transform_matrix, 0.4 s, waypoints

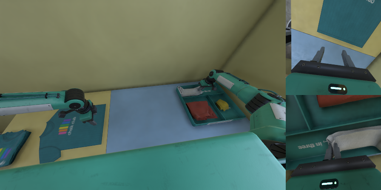R 643 -626 48, 13 8 -99, -2 100 8, 7. L 411 248 182, 1 0 -100, 98 17 1, 60. Base. Head -8 52. Camera 130 -11 729, 61 -8 -79, -14 -99 0
right matrix: -0.991 -0.024 0.135 0.643 -0.014 0.997 0.078 -0.626 -0.136 0.075 -0.988 0.048; gripper: 0.007
left matrix: -0.174 0.985 0.006 0.411 0.985 0.174 0.002 0.248 0.001 0.006 -1.000 0.182; gripper: 0.060
base: 0.000 0.000 0.000
head: -0.138 0.907

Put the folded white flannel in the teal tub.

right matrix: -0.984 -0.003 0.179 0.644 -0.002 1.000 0.009 -0.674 -0.179 0.008 -0.984 0.039; gripper: 0.005
left matrix: -0.174 0.985 0.006 0.411 0.985 0.174 0.000 0.249 -0.001 0.006 -1.000 0.182
